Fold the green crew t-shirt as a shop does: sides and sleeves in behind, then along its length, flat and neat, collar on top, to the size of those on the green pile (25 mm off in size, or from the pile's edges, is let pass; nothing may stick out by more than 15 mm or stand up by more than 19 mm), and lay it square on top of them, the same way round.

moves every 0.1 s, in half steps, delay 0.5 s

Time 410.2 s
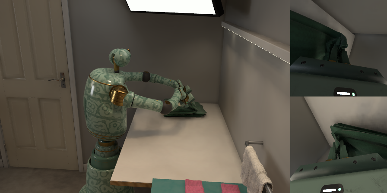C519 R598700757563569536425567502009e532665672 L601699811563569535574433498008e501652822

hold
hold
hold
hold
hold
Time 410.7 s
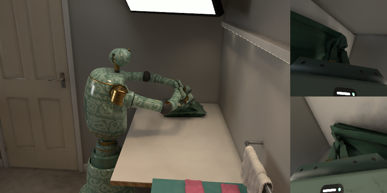C519 R598699757563569536426567502009e532666672 L600699810563569536574433498008e502652824

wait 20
R500498498500500500510 L500500498500500500510
R500498498500500500522 L500500498500500500522
L500500500
R500500500 L502500500500500500503
R502500500 L504500500
R506500499 L506500499
R514502499 L512502499
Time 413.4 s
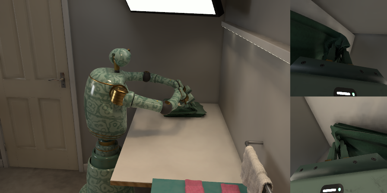C519 R598699757563569536426567502031e532666672 L600699810563569536575433498030e502652823

R520502500500500500503 L520502498
R524502500 L526502497
R528500497 L528502497
R528500497500500500497 L526500499
R524500500 L524500500
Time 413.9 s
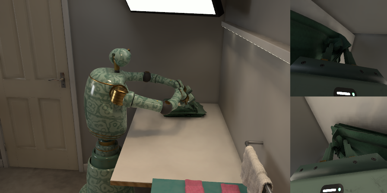C519 R600700757563569536426567502031e532666673 L602700810563569536575433498033e503653822

R514500499 L514498499
R504500500
hold
hold
R498498500500500500503 L500500500
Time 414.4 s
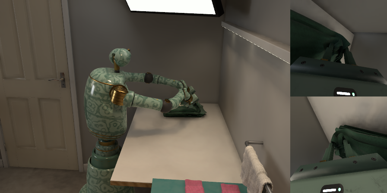C519 R607701757563569536426567502031e532664677 L609701810563569536575434498033e507653814

hold
hold
hold
hold
hold
